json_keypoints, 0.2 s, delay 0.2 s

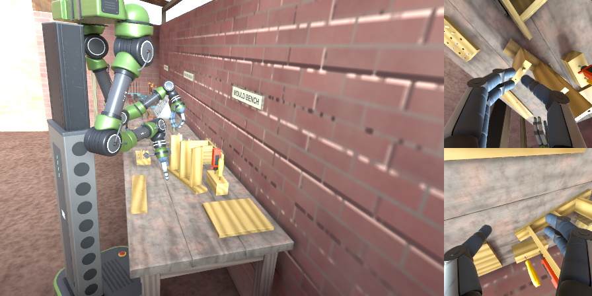R 264 -175 162, 33 17 -93, 40 86 30, 89, tips 0 -54 145, 12 53 147, -12 53 147. L 514 100 304, 0 0 -100, 38 -93 0, 9, tips 0 14 146, 12 -12 146, -12 -12 147. Base. Camera -457 -1317 745, 66 68 -31, 73 -67 8
{"right": {"points": [224.0, -195.3, 273.5, 241.5, -222.0, 145.6, 285.7, -127.5, 178.7], "thumb": [0.0, -53.9, 145.5], "index": [11.5, 52.7, 146.9], "middle": [-11.5, 52.6, 146.8]}, "left": {"points": [514.3, 100.5, 424.0, 519.3, 86.9, 304.0, 508.6, 113.3, 304.0], "thumb": [0.0, 13.6, 145.7], "index": [11.5, -12.2, 146.4], "middle": [-11.5, -11.9, 146.6]}, "base": [0.0, 0.0, 0.000]}

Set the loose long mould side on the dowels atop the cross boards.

{"right": {"points": [198.3, -170.9, 240.7, 215.2, -177.4, 109.9, 282.5, -107.4, 161.4], "thumb": [0.0, -54.5, 145.3], "index": [11.5, 52.6, 147.0], "middle": [-11.5, 53.6, 146.6]}, "left": {"points": [514.1, 100.5, 424.0, 519.2, 86.8, 304.0, 508.4, 113.6, 304.0], "thumb": [0.0, 13.8, 145.8], "index": [11.5, -12.3, 146.4], "middle": [-11.5, -11.3, 146.5]}, "base": [0.1, 0.1, 0.000]}
